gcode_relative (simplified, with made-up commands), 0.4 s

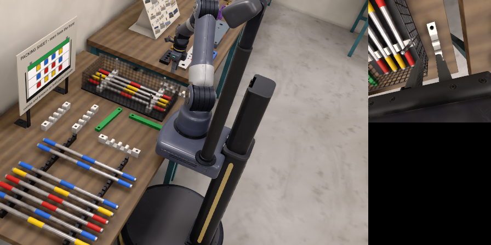R 298 -376 959, 1 0 -100, -3 -100 0, 27. Base. Camera -166 1386 2137, 14 -76 -64, -91 -35 21

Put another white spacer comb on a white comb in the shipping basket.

G91 G1 X-62.0 Y-31.8 Z0.1 A-0.1 B-0.2 C-0.8 S26.7
